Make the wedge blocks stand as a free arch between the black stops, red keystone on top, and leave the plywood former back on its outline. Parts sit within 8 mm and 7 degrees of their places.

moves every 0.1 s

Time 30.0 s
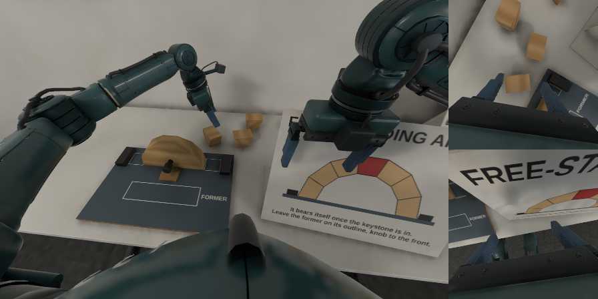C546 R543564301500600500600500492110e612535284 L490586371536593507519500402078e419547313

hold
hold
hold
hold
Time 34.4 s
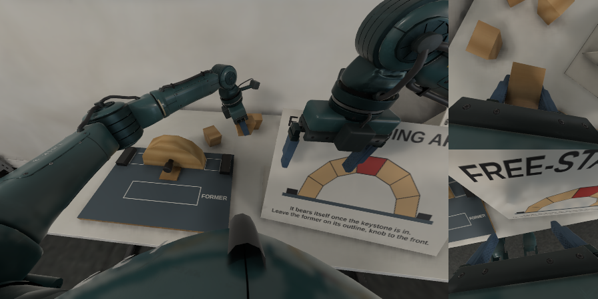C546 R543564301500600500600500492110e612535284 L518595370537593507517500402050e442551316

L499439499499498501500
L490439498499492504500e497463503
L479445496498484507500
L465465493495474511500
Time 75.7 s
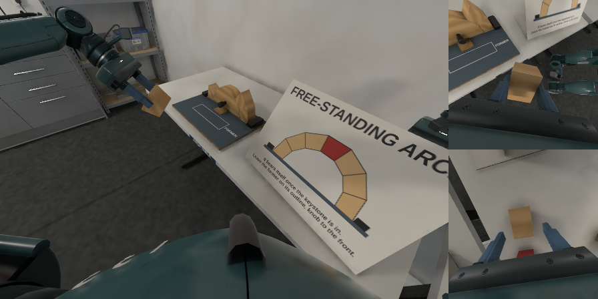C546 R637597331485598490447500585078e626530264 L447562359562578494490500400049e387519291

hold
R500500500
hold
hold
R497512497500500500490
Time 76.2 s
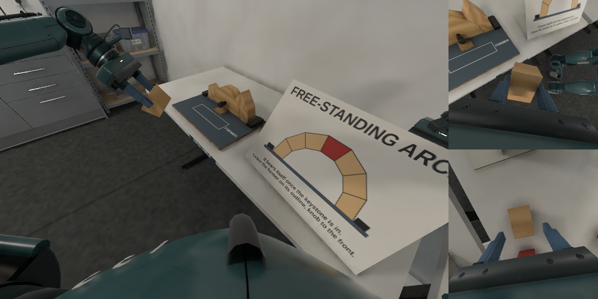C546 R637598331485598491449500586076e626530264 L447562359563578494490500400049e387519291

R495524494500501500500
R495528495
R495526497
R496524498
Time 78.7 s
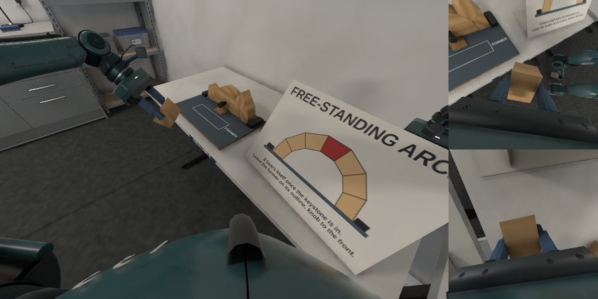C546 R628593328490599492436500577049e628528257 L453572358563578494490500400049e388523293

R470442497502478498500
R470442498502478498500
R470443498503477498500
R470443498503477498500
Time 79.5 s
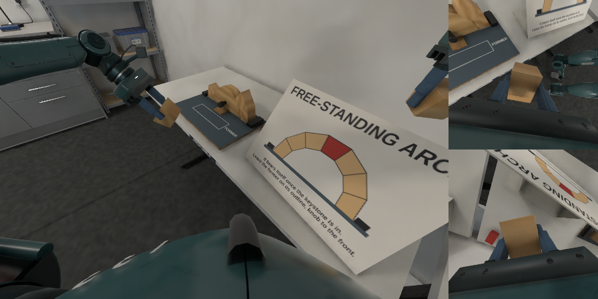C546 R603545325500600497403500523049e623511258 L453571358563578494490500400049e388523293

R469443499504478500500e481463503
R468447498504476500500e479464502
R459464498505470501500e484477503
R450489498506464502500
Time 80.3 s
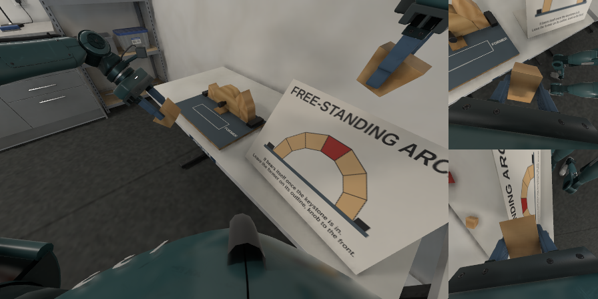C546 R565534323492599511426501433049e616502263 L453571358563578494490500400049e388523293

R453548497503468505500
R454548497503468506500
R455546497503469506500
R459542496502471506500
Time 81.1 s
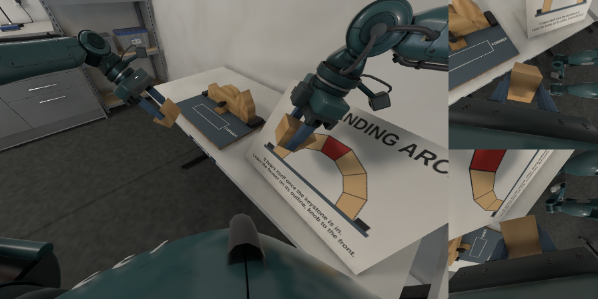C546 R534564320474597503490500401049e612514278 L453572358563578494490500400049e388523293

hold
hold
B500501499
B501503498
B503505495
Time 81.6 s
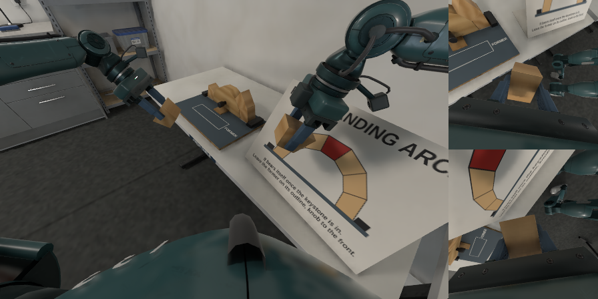C546 R534565320474596503491501400049e612514278 L453571358563578494490500400049e387523293

B505508492
B506511489
B507514487
B508516485
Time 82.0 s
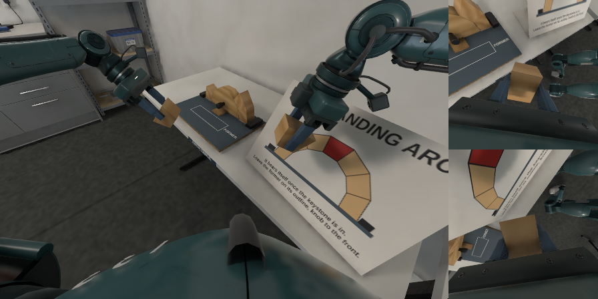C546 R534565320474596503490501400049e612514278 L453571358563578494490500400049e388523293

B510518483
B511521480
B512524477
B513525475
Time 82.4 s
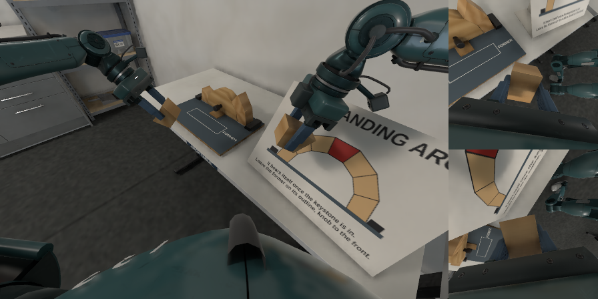C546 R534565320474596503490501400049e613514278 L453572358562578494490500400049e388523293

B515527474
B516529472
B517531470
B518533469
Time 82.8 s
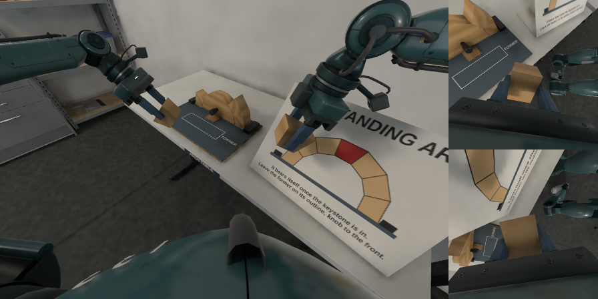C546 R534565320474596503490501400049e613514278 L453572358563578494490500400049e388523293

B519534467
B519535465
B520536464
B520538464
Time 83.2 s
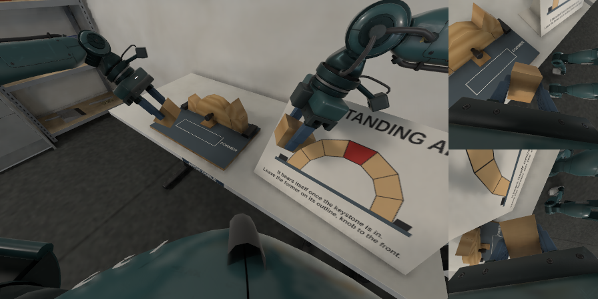C546 R534565320474596503490501400049e612514278 L453571358562578494490500400049e388523293

B521538464
B521538463
B521538463
B521539462
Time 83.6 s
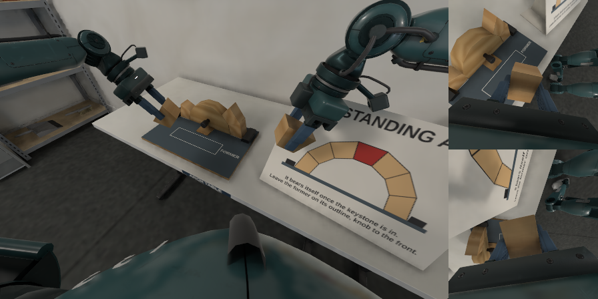C546 R534565320474596503490501400049e611514278 L453572358562578494490500400049e387523296

B521538463
B522539462
B521538464
B521538464
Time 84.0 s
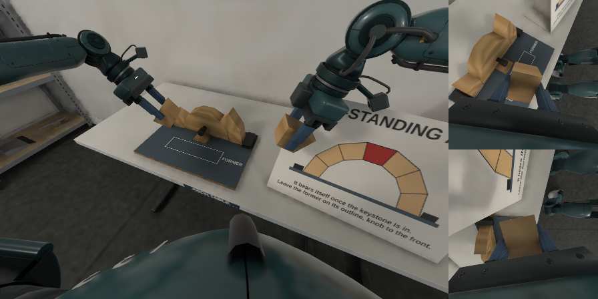C546 R534565320474596503490501400049e612514278 L453572358562578494490500400049e388523293

B520536464
B519535465
B518534467
R500499499 B518533469
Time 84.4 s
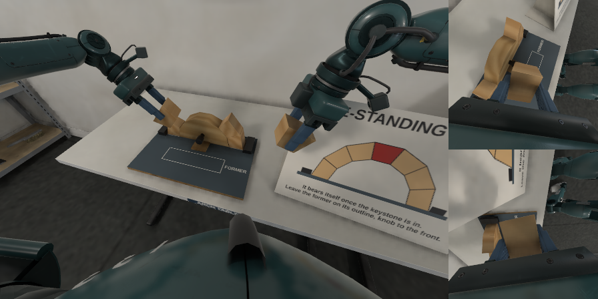C546 R534565320474596503490501400049e611514278 L453572358562578494490500400049e387523295

B517531470
B516530471
B515528473
B514525476
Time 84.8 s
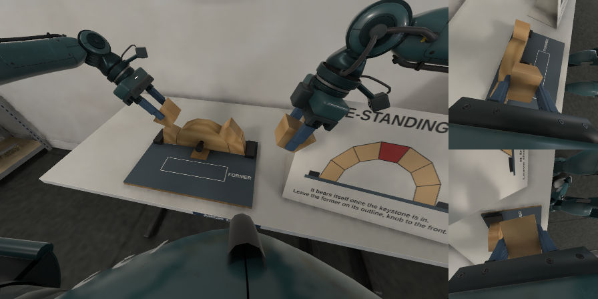C546 R534564320474596503490501400049e612514278 L453572358563578494490500400049e387523295

B513523477
B511521479
B510519482
B508517485
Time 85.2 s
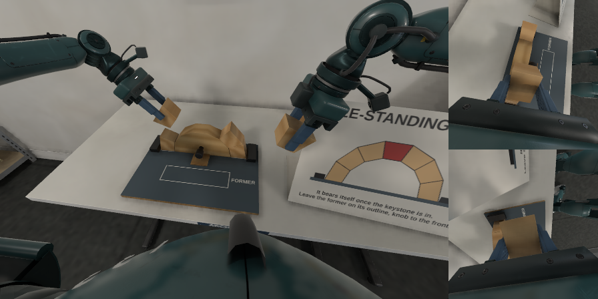C546 R534564320474596503490501400049e613514278 L453572358563578494490500400049e388523293

B507514487
B506511489
B505509491
B503506494
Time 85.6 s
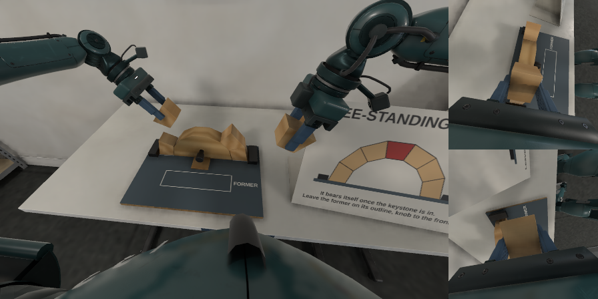C546 R534564320474596503490501400049e613514278 L453572358563578494490500400049e388523293

hold
hold
hold
hold
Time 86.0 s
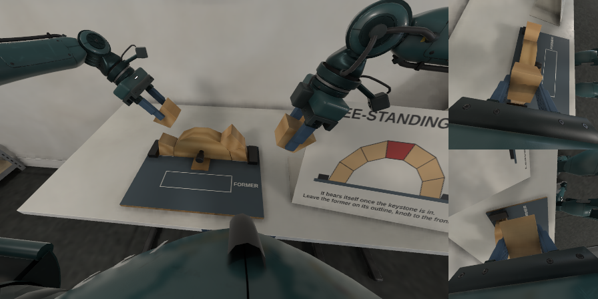C546 R534564320474596503490501400049e613514278 L453572358563578494490500400049e388523293

hold
L496513497
L493526495
L492528495
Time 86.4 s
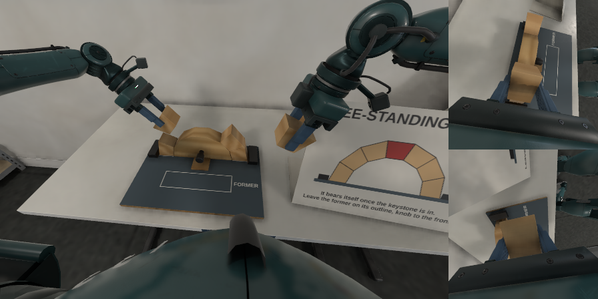C546 R534564320474596503490501400049e613514278 L451579356563578494490500400049e386525292

L494521496
L496512498
hold
hold
hold
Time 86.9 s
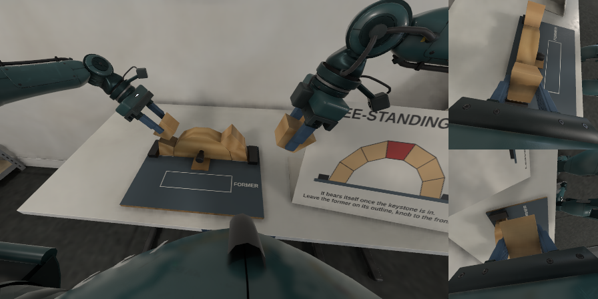C546 R534564320474596503490501400049e613514278 L450583356563578494490500400049e385528291

hold
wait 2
L503507499500499500500
L506515499e503501504
L505516499
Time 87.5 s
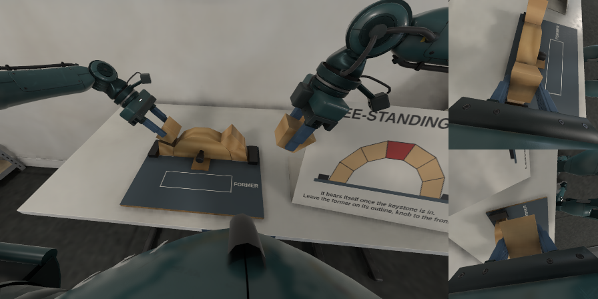C546 R534564320474596503490501400049e613514278 L451587356563578494491500400049e386528292

L503511500500500500500
L501509500
L501506500
L501503500
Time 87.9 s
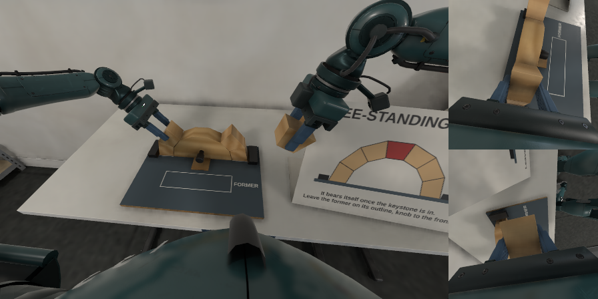C546 R534564320474596503490501400049e613514278 L452591356563578494491499400049e386530293

hold
hold
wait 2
R485500511 L500500500500500500523
R468499524 L498498500
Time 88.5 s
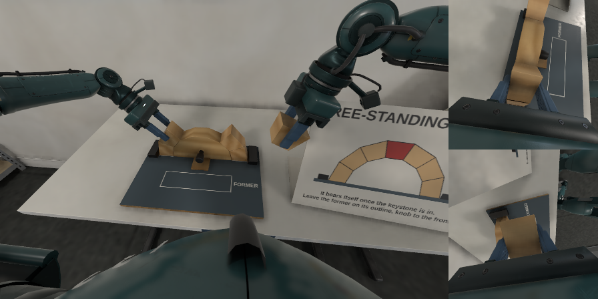C546 R530565324474596503490500400049e610513280 L452591356562578494491500400054e386530293

R455500534500499500500 L491488501
R448500539500499500500 L485476498500500501520
R446501540500499500500e442498535 L488471483500500506500
R446505540e440502530 L494471467501500512500
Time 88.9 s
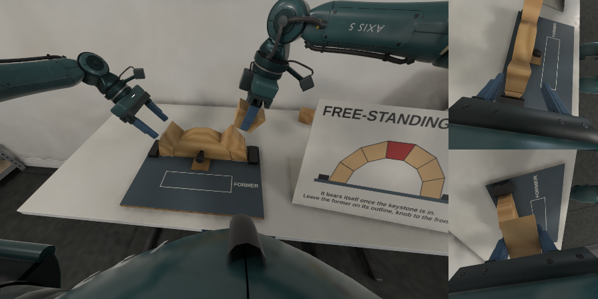C546 R508565340474597501492499400049e588512296 L447581351557582494491499400078e383526289

R450517538e443512525 L499470455502499516500
R456529534501499500500e447520520 L501472451502499518500
R469531524 L501483459501500515500
R481526515 L501492470500500511500e497490490
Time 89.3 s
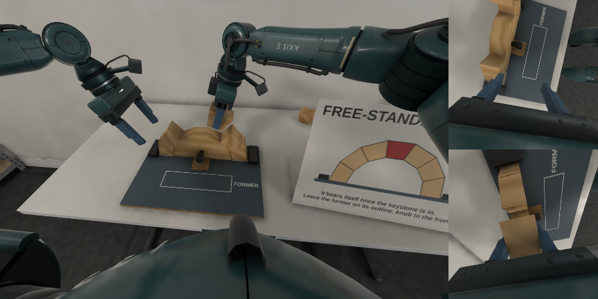C546 R491576352474597501493499400049e566519305 L448571332537593498492501400078e377519278

R492515507 L500498484499500506500
R499505502
hold
hold
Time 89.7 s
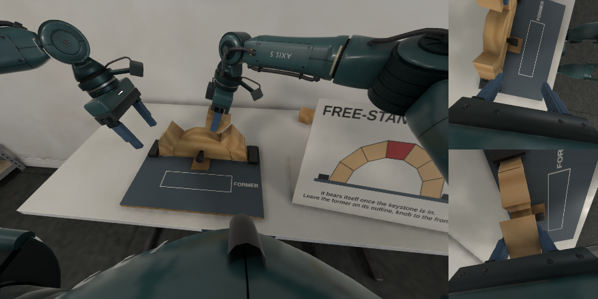C546 R489579353474597502493500400049e563521306 L448571330534594497492500400078e377517277

hold
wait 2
R501508500
R503516500
R503517500
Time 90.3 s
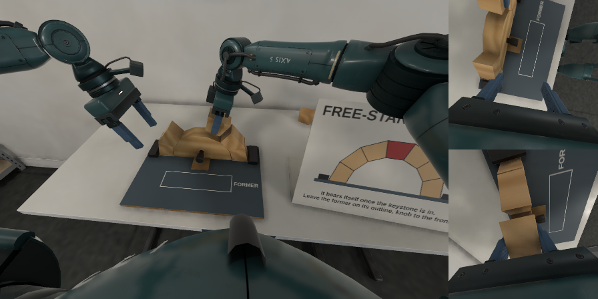C546 R490582353474597502493500400049e564523306 L448571330534594497492500400078e377517277

R502513500501500500500
R500509500
R500507500
hold
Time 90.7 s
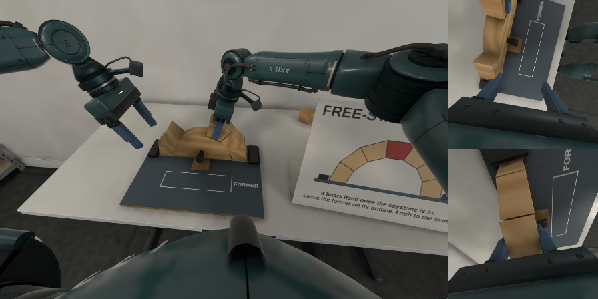C546 R490587353474597503493501400049e565525306 L448571330534594497492500400078e377517277

hold
hold
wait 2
R500500500500500500523 L484503504500498502500
R501498500 L466507509501495504500
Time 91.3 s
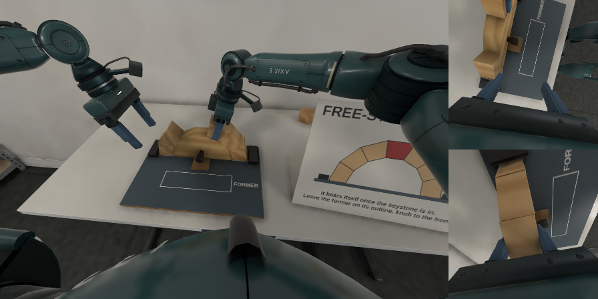C546 R490587353474597503493501400049e564525306 L445571331533594497493499400078e376518276

R503486500 L452512512501492506500
R507473499500500500529 L443514515500490507500
R509467498500499500500 L440514515499490508500
R512467495500496499500 L438514516499490508500
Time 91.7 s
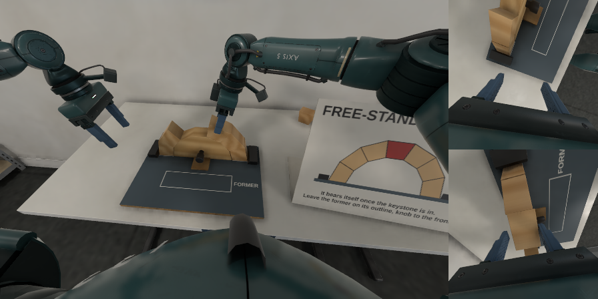C546 R493577353474597503493501400066e567521305 L421577337524597501507500400078e372524270

R523479486500486496500 L439514516499490508500
R535490475500474492500 L438514515499490508500
R544498468501466489500 L439514515499490509500
R548500465503461488500e535490486 L439514515499490509500
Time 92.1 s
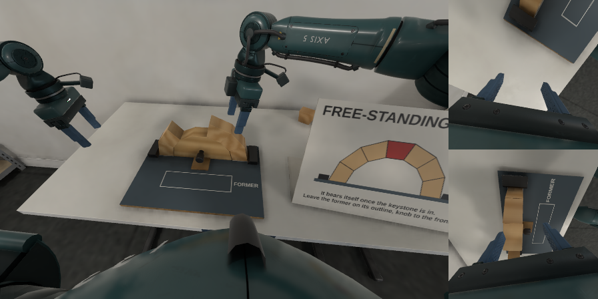C546 R504571345482598498521501402078e578516302 L398582342514599502520499402078e371527269

R551500465505459489500e539490482 L440513515499490508500
R551500465506459489500e541492478 L444512514499491507500
R550500465508459490500e544495473 L456510511499493506500
R549500466509459492500e547499468 L470506508499495505500e505504511
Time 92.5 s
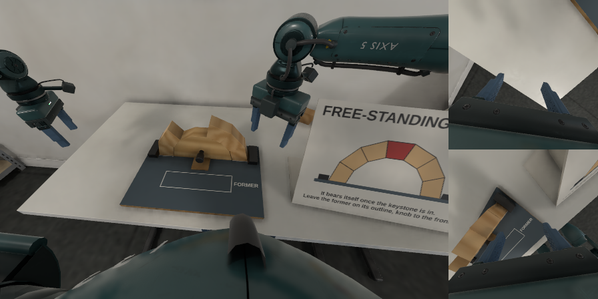C546 R529571328501600503578502438078e596513292 L371589349502600500535500406078e373527273

R546500469510462493500 L486502505
R541500472509466495500
R530500479507474497500 L500500501
R520500486505482498500
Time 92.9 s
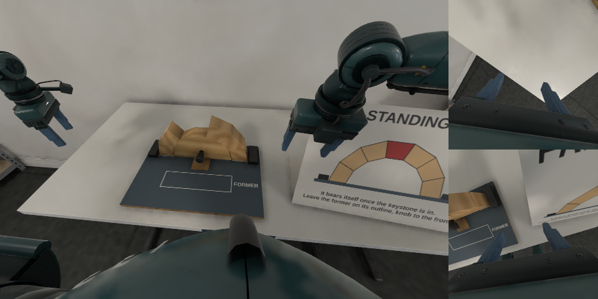C546 R546571317502598519599501483078e614516277 L367589350500600500536500407078e374528275

R509500493502491499500
hold
hold
hold
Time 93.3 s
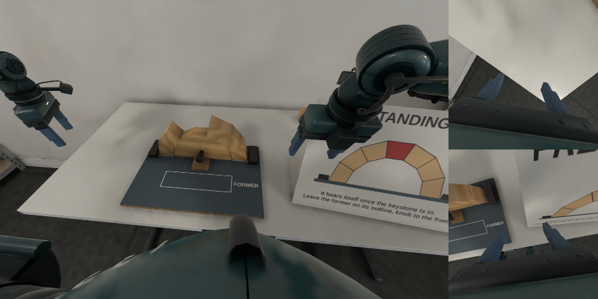C546 R549571315501598521600501491078e617517273 L367589350500600500536500407078e374528275

B500500499
B501498492
B502494480
B504491465
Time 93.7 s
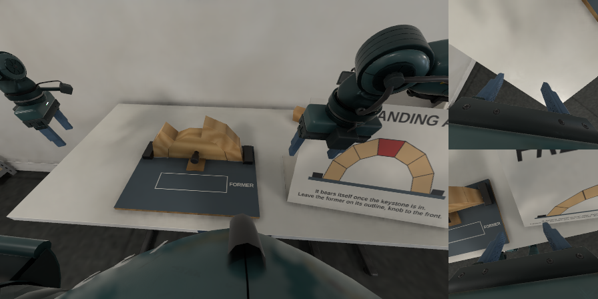C546 R549571315502598520600500491078e616517275 L367590350500600500536500407078e373528273

B505488452
B507485442
B507482434
B507481430
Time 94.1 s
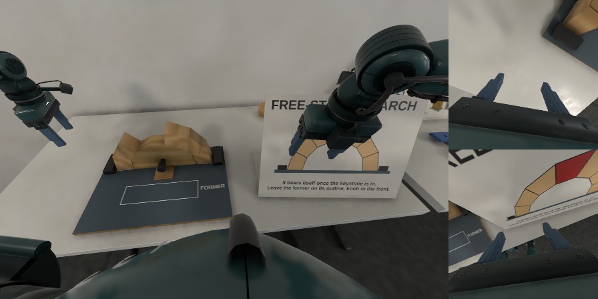C546 R549571315501598520600500491078e617517273 L367590350500600500536500407078e374528275

B507481428
R500500500 B508482430
B507483435
B506485443
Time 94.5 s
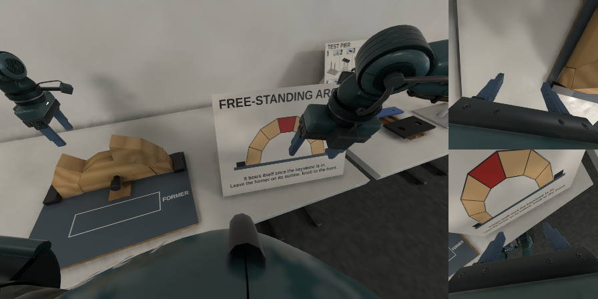C546 R549571315501598520600501491078e615517276 L367590350500600500536500407078e372528272

B505488454
L499500500 B504491467
B502495481
B501498491
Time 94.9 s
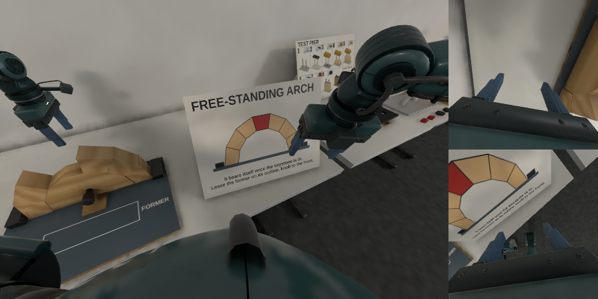C546 R549571315501598520600501491078e617517273 L367589350500600500536500407078e374528275

B502499489
B506496476
B510493460
B512490447
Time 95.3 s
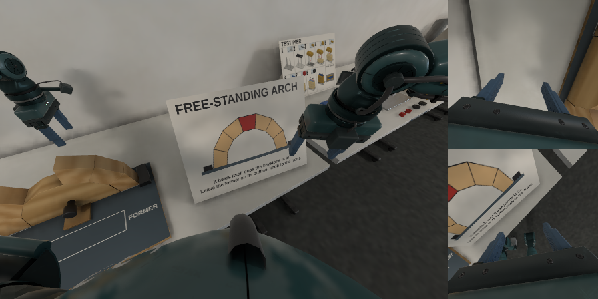C546 R549571315501598520600500491078e616517275 L367589350500600500536500407078e372528272

B514488438
B516487432
B517487428
B516487429
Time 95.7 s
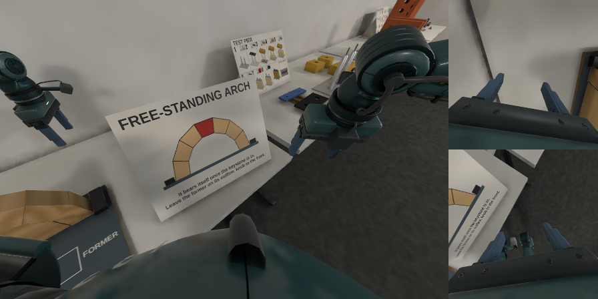C546 R549571315501598520600501491078e615517276 L367589350500600500536500407078e372528271

B515488434
B513489439
B511491449
B509493461
